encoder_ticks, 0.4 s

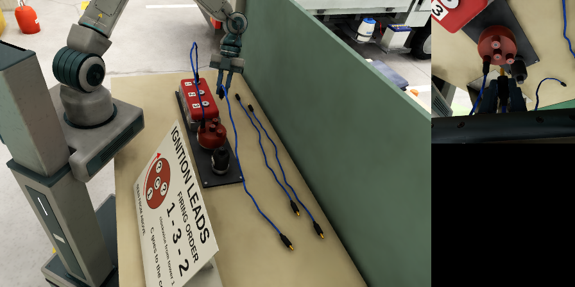R joints 2 43 -55 105 11 61 111, 331 -344 232, -46 -8 -88, 18 -98 0, 16. Torso joints 615. Base. Camera -521 -678 839, 68 27 -68, 43 -90 7
2067,2538,1426,3247,2169,2746,3313,16,615,0,0,2048

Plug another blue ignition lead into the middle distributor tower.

2072,2692,1433,3240,2155,2768,3391,0,615,0,0,2048
